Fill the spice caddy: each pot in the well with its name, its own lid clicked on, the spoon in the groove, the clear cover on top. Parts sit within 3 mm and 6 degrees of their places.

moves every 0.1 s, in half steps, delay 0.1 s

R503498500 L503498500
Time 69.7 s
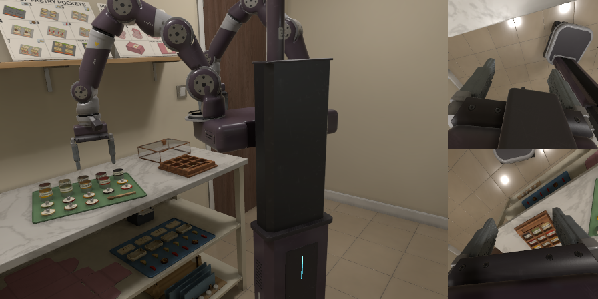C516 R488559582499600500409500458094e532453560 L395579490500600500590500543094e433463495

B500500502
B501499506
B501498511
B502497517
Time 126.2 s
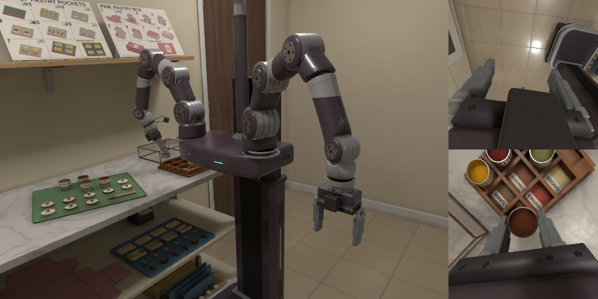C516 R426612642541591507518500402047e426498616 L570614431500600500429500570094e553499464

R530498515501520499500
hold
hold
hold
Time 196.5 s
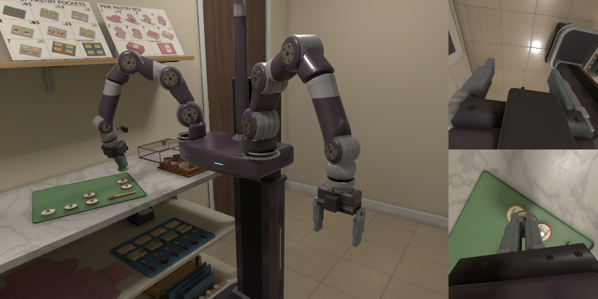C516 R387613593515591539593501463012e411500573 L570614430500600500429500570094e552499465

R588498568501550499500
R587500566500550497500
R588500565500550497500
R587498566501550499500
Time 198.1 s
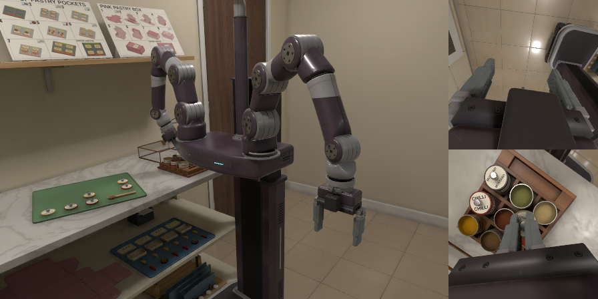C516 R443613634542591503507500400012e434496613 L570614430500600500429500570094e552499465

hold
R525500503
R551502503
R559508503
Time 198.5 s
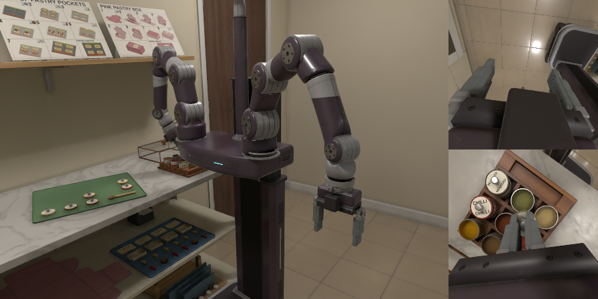C516 R449613635542591503507500400012e438496614 L570614430500600500429501570094e552499465

R554512503
R530518501
R508522500
R500524500
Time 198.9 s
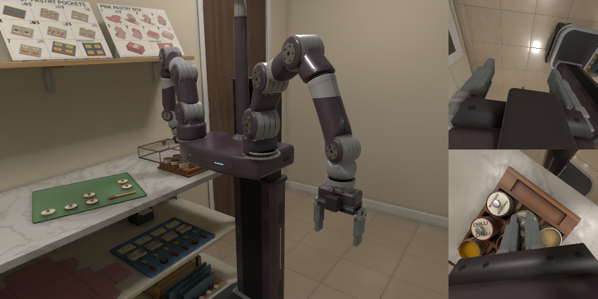C516 R457617635542591503507500400012e441499617 L570614430500600500429500570094e552499465

R497524500
R497522500
R499526501
R499526501
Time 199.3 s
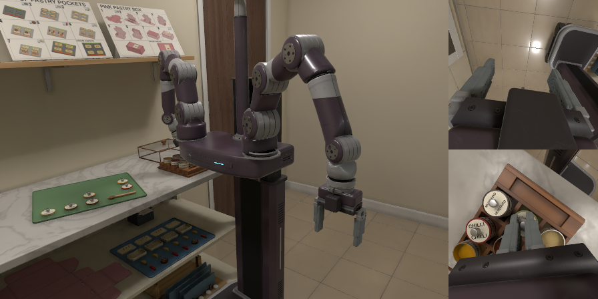C516 R457620635543590503507501400012e439501618 L571615430500600500429500570094e552499465

R496502504500500500500
hold
hold
hold
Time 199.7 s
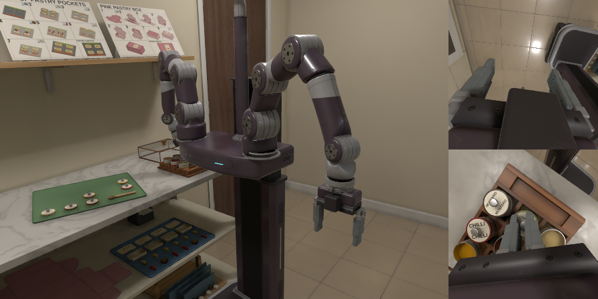C516 R456620635543590503507500400012e440501618 L570614430500600500429500570094e552499465

hold
hold
R499500501
R499498501
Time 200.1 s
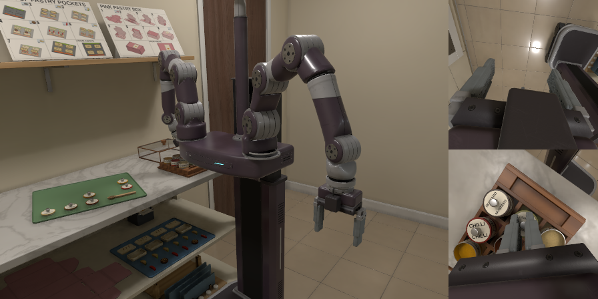C516 R457620635543590503507500400012e440501618 L570614430500600500429500570094e552499465

R499496501
R499486501
R497480500499500499500
R493482499500502489500
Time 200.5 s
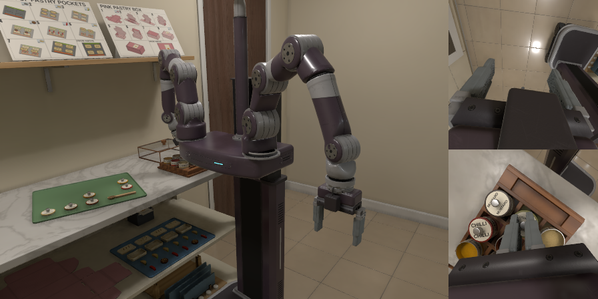C516 R456617635543590503507500400012e440499617 L570614430500600500429500570094e552499465

R490488499501500482500
R492494500501500487500
hold
hold
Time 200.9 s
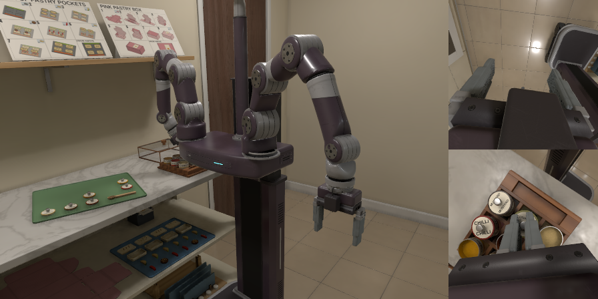C516 R455616635551586503506500400012e436500617 L570614430500600500429501570094e552499465

R506508500499500513500
R508514500499500521500
R506514500500500514500
R500512500
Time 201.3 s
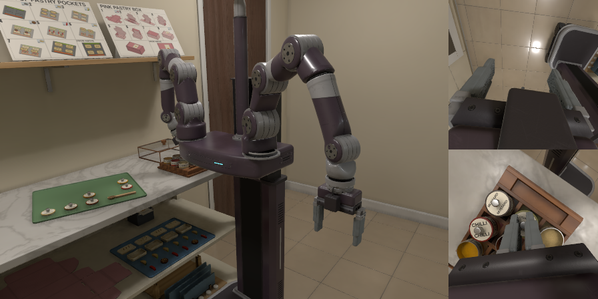C516 R457618635542591503506500400012e440500617 L570614430500600500429500570094e552499465

hold
R499502499500500500512
R500500500
hold
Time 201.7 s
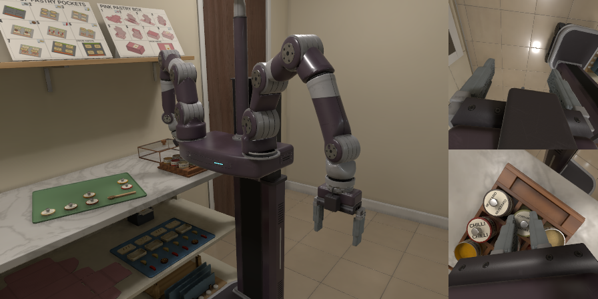C516 R456619635542591503506500400024e440500618 L570614430500600500429500570094e552499465

hold
R496496499
R486478492500494500500
R470462485500488500505
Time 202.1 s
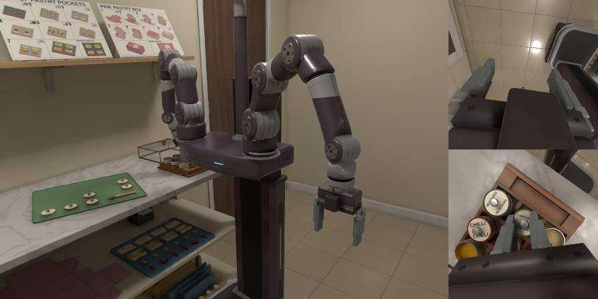C516 R455617635542591504508500400024e440498616 L570614431500600500429501570094e552499465

R446468472499480499500
R425484459499474499504
R412498455500470500500
R411508454499468501503
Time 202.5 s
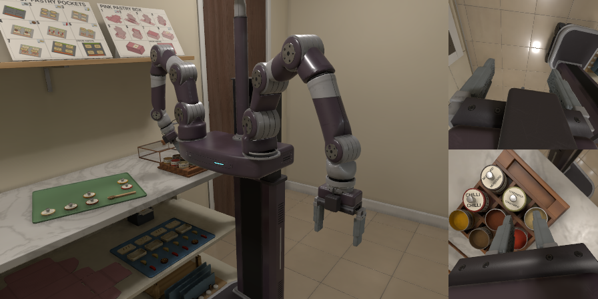C516 R440613627541590512527501404033e431495605 L570614430500600500429500570094e552499465

R411510454499468501500
R411510454497468500504
R411510454497468500500
R409510452499468501504
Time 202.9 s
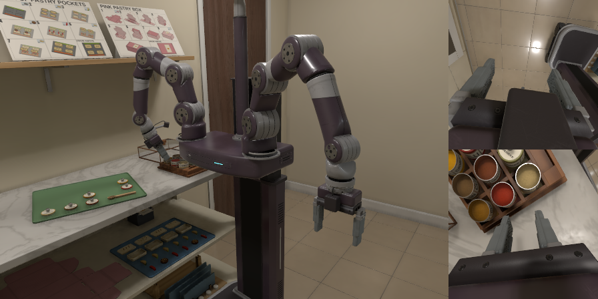C516 R420615617538590522550500413040e419498595 L570614430500600500429500570094e552499465

R408510454497468503500
R408512454497468503504
R409512452499466501500
R409510452499466501504
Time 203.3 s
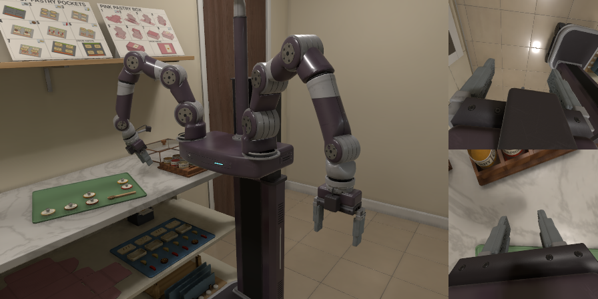C516 R400617606531590530570500428048e410502584 L570614430500600500429500570094e552499465

R409510455499468501500
R412510455499470501500
R429508464499474501500
R448506473499482501500
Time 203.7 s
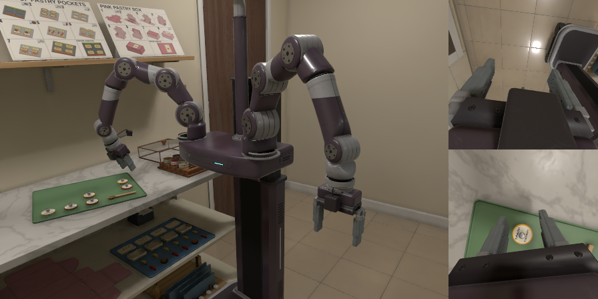C516 R382619597524590536584500446052e403508576 L570614430500600500429500570094e552499465

R473502487499490501500
R493500496
hold
hold
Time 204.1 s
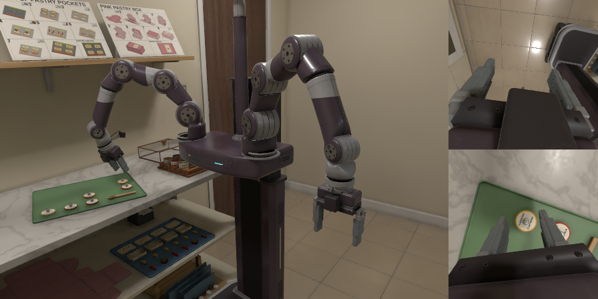C516 R378619595522590537586500450052e402509575 L570614430500600500429500570094e552499465

R500522503499500501489
R500544503499500501478
R499550501
R500544500
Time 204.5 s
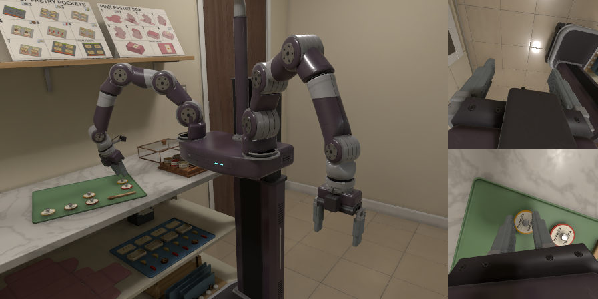C516 R378627595522591536586500449030e399515575 L570614430500600500429500570094e552499465

R501524499
R503506500
hold
hold
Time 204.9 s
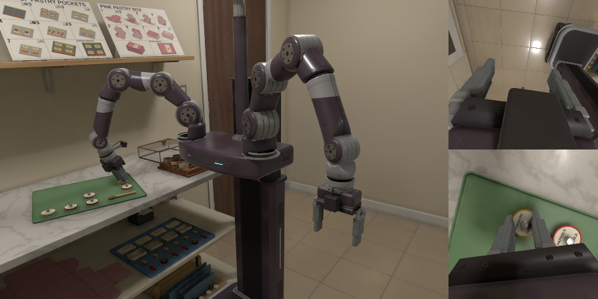C516 R378630595521591536586500450030e398517575 L570614430500600500429500570094e552499465

R500498503500500500470
hold
R500500500
hold
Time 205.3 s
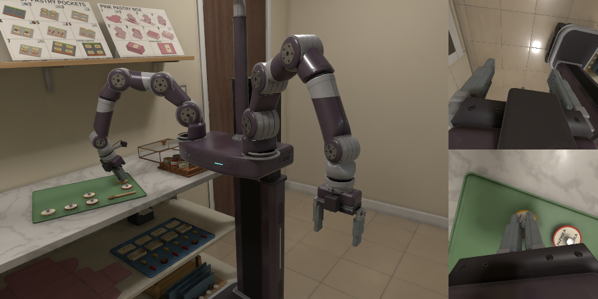C516 R378630595521591537586500450012e398517575 L570614430500600500429500570094e552499465

R501496501
R503474503
R504448507500502500500
R516430521500508500500
R528428537500516500500
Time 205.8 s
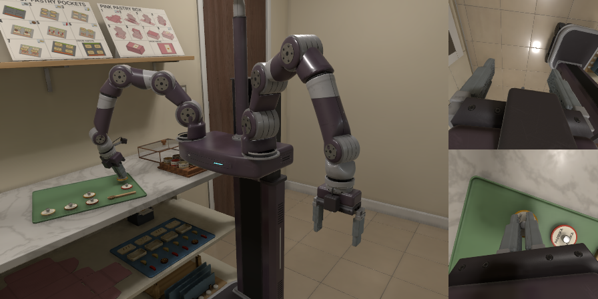C516 R379623596521591536586501449012e403509577 L570614430500600500429501570094e552499465

R543446556500522497500
R553466572500528497500
R557484579501530499500
R560494582501532499500
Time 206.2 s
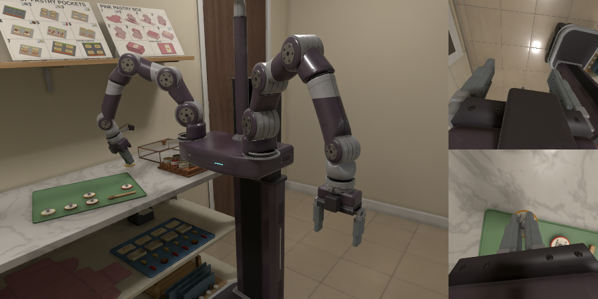C516 R389612609527591531575500434012e410501587 L570614430500600500429500570094e552499465

R560498582501532499500
R561500580501532499500
R561498580501532499500
R560498582501532499500
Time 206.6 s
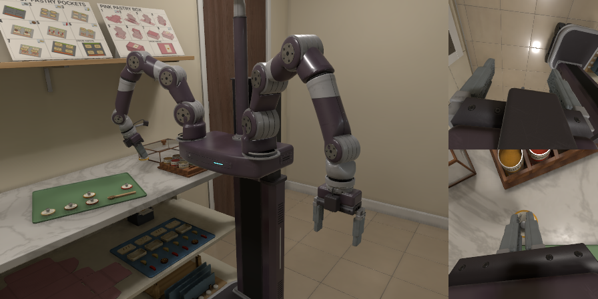C516 R402612627534591523557500418012e415501601 L570614430500600500429500570094e552499465

R558500580501532499500
R558500580501530499500
R558500580501530499500
R558498580503532500500
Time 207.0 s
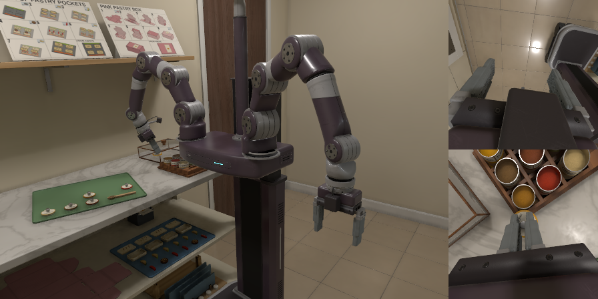C516 R415612645539591514535499406012e422502614 L570614430500600500429500570094e552499465

R558498580503532500500
R557500576501530499500
R546500562501524499500
R531500545501516499500
